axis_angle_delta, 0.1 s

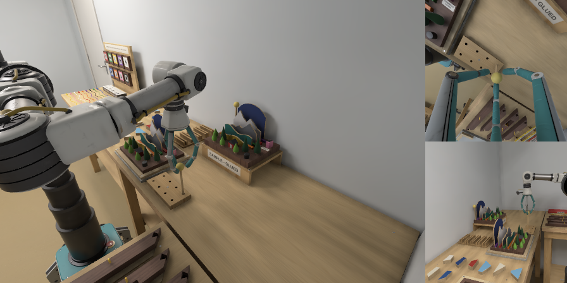R 328 -472 138, -1 1 -100, 9 -100 -1, 36, tips 0 -24 199, 21 12 199, -21 12 199. Base. Camera 31 -996 554, 56 67 -48, 76 -65 -2

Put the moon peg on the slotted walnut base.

position: 0.0 0.0 0.0; gripper: 2.9; thumb: 0.0 0.4 0.0; index: -0.2 -0.2 0.0; middle: 0.3 -0.2 0.0
base: 0.0 0.0 0.0
